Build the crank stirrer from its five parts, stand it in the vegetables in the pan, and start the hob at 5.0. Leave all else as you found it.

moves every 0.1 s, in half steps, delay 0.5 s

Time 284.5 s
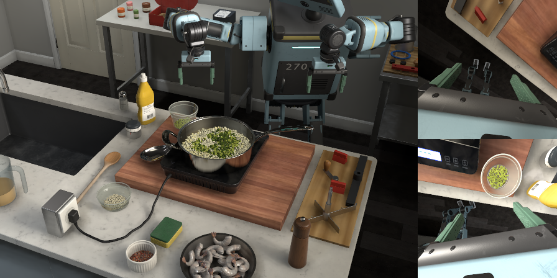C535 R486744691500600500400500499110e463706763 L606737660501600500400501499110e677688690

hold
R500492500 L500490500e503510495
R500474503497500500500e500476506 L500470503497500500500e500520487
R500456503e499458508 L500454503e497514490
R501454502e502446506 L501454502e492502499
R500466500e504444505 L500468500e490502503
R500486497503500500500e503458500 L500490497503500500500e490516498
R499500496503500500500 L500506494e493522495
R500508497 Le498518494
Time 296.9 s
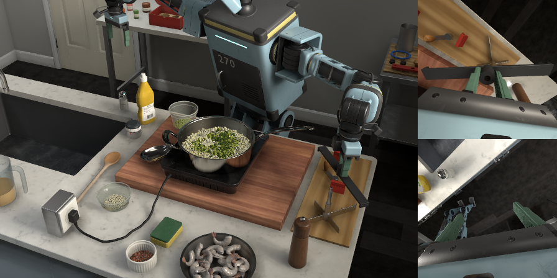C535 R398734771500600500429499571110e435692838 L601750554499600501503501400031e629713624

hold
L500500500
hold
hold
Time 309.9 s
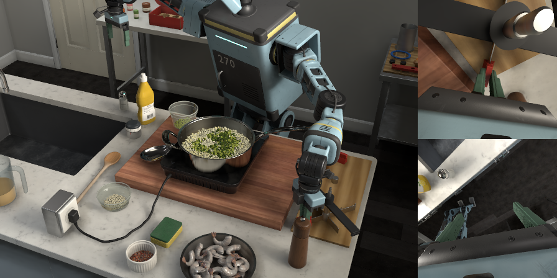C535 R398734771500600500429499571110e435692838 L574786541500600501538501408011e601725613

hold
L500516500
L500506500
L500500500
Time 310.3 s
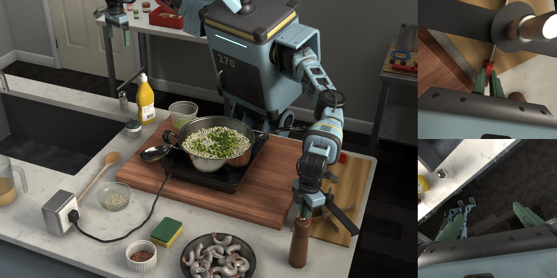C535 R398734772500600500429500571110e435692838 L574786541499600500538500408011e601725613

L500496500
hold
hold
hold
hold
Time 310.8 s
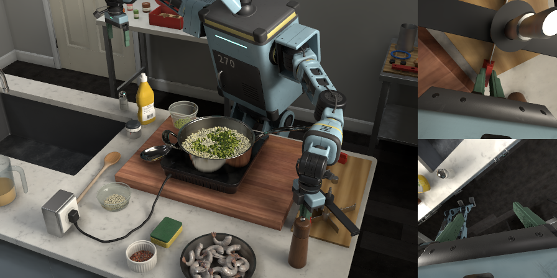C535 R398734771500600500429500571110e435693838 L574786541500600500538500408011e601725613

L500500500
L500502500500500497519
hold
hold
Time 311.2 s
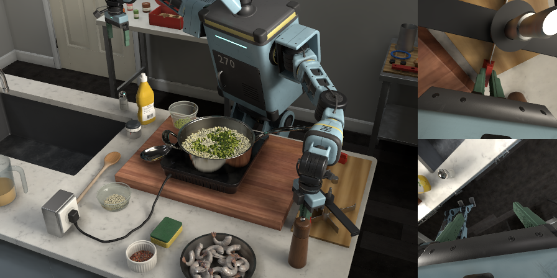C535 R398734771499600500429499571110e435692838 L574786541499600500538501408011e601725613

L501502502
hold
hold
hold
L500496500
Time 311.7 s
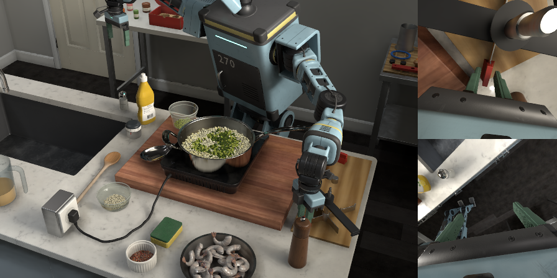C535 R398734771500600500429499571110e435692838 L574786541500600500538500408030e601725613

L500488500
L501466504500502500500
L506446513500504500500
L517428530501510502500
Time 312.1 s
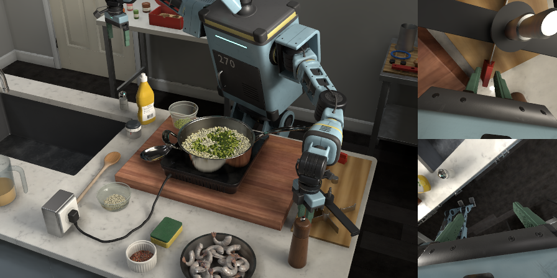C535 R398734771500600500429499571110e435692838 L574786541500600500538500408030e601725613

L527420548501518502500
L537428566500524500500
L544442581500528500500
L552462590502530499500
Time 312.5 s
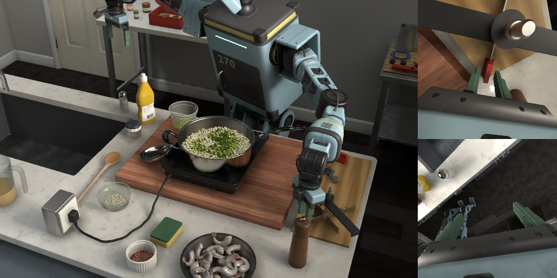C535 R398734771500600500429499571110e435692838 L575781542500600500537500407030e602724613

L553480594502532499503
L553494597502534499500
L554502598501534502500
L554510598501534502500e578484581
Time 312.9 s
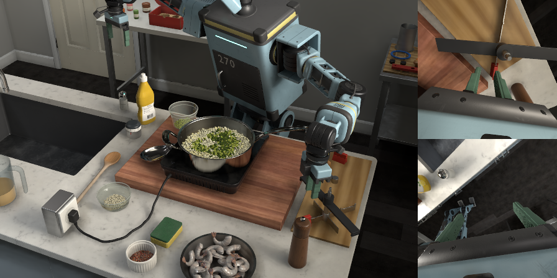C535 R398734771500600500429500571110e435692838 L581765553500600500524500403030e617719618

L553514597503534500500
L553520597503534500500
L553524594500534500500
L553528594500534500500e550486597
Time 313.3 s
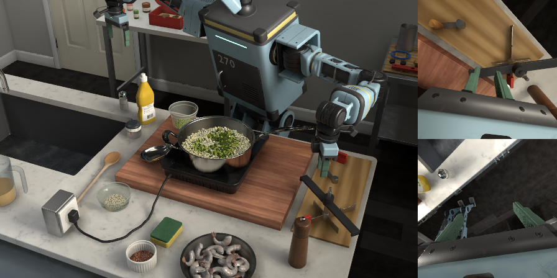C535 R398734771500600500429500571110e435692838 L592761573501600499500499400033e638715631

L553528594500534500500e544492599
L552526593501532502500e535492601
L550526591503530500500e528490602
L543528579502528499500e518494590
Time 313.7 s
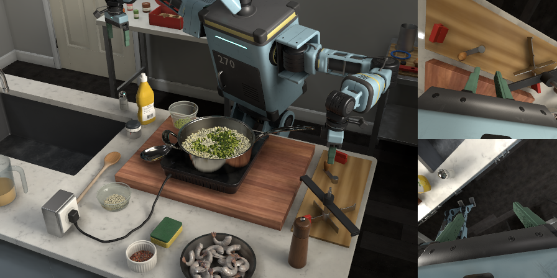C535 R398734771500600500429500571110e435693838 L604764594500600500475500403033e653711649

L533524561500522500500e512496573
L522522539500514500500
L513518518
L504510505
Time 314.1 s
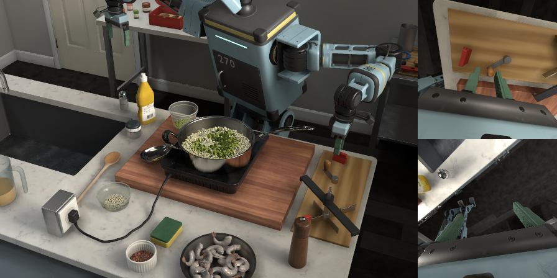C535 R398734771500600500429499571110e435692838 L615770614500600500452500412033e663708671

L501504502
hold
hold
hold
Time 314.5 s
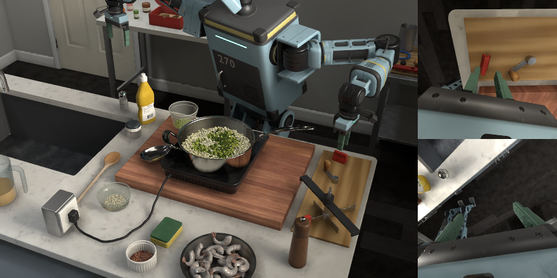C535 R398734771500600500429500571110e435692838 L621775626500600500440500420033e666707687

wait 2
L500504500
L500510500
L500522500
L501532502
L503536503
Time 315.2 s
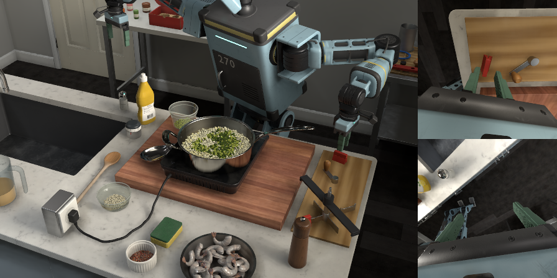C535 R398734771500600500429499571110e435692838 L622776626500600500440500420033e666707688

L501536504e500512497
L500526503
L500514500
hold
